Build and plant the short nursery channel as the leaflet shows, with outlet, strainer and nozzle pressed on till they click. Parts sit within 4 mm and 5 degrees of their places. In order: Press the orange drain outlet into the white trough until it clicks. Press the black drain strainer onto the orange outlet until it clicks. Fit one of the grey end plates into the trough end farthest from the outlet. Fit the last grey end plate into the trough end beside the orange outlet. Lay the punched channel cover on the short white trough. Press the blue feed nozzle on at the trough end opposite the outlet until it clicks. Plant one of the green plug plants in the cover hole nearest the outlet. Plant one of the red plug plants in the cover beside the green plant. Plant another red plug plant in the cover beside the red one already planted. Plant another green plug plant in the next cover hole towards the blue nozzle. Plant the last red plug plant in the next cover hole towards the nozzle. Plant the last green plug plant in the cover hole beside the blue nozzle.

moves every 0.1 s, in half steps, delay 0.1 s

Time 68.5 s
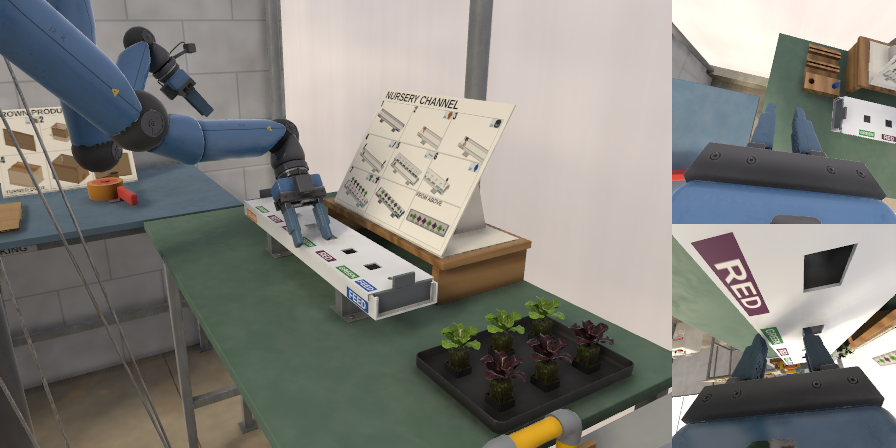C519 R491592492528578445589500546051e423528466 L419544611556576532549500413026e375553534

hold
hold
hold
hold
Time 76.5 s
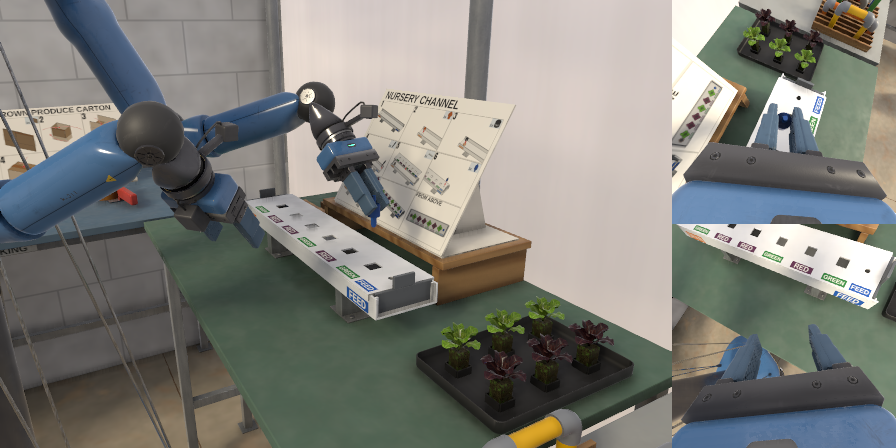C519 R465570440528577558590500457067e375553420 L522570463545572447424499435020e420539513

L521534420500504498500
L513542450
L507542477
L501530496
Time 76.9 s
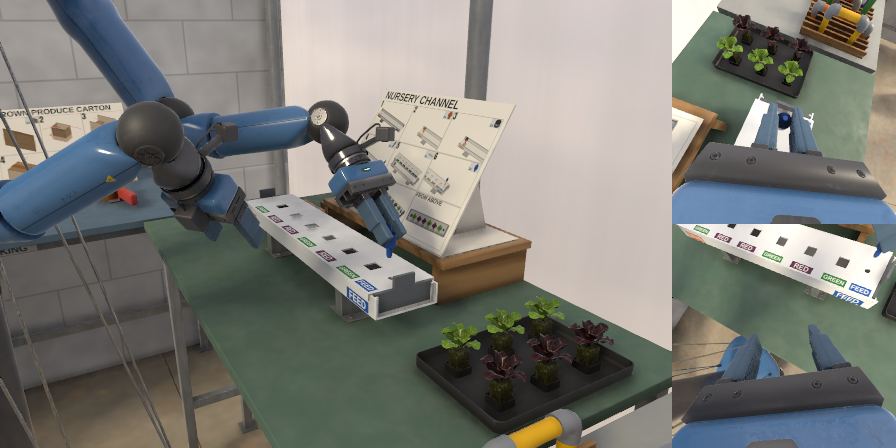C519 R465570440528577558590500457067e375553420 L525578448544572446423500437020e425535507

L500518502
L498510502
L500504502
hold
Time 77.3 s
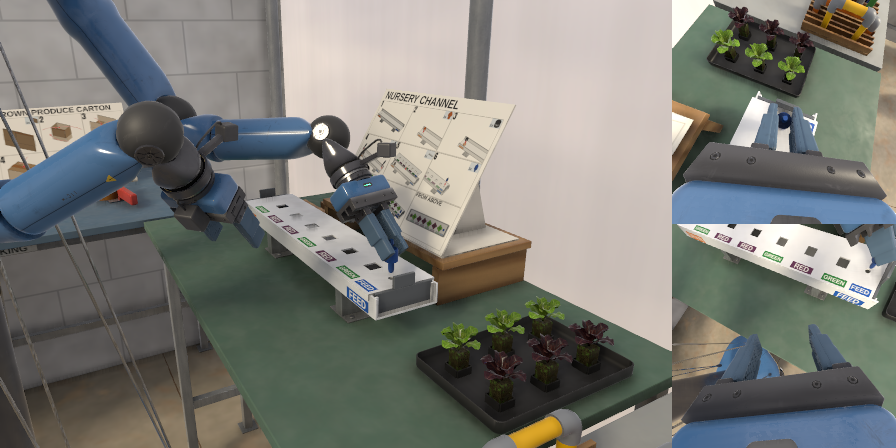C519 R465570440528577558590500457067e375553420 L525581447545571446423500436020e425535507

L500500500
hold
hold
L500516500500500502500
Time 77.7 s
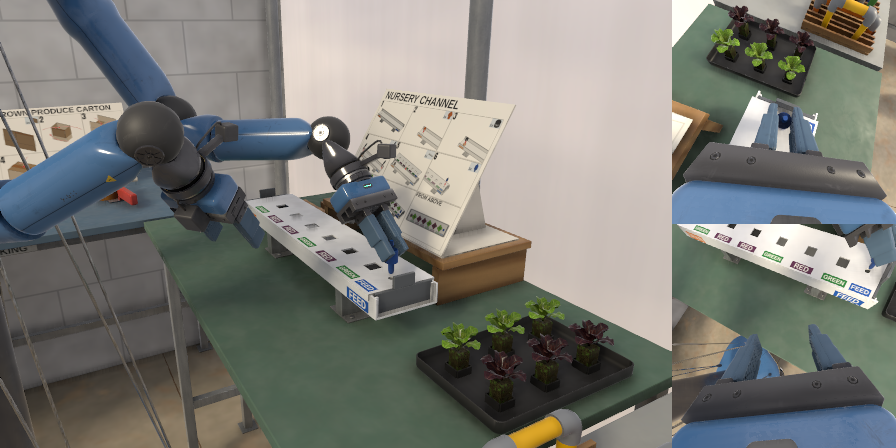C519 R465570440528577558590500457067e375553420 L526582447545572446423500436020e425535507

L502532500501500504500
L502532500
L500528500
L498526500
